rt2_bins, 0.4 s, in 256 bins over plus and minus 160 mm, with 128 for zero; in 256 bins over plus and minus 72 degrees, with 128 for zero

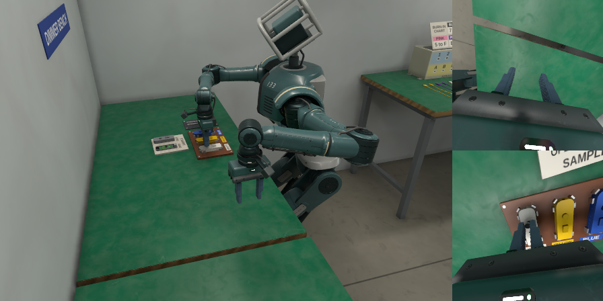R 387 16 852, 1 0 -100, 22 -98 1, 11. L 250 518 942, 0 0 -100, 96 27 0, 50. Base. Camera 330 1313 1560, -2 -86 -50, -100 4 -2

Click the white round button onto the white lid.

0 126 125 125 128 128 128 236 128 128 128 128 128 128 138 128 128 128
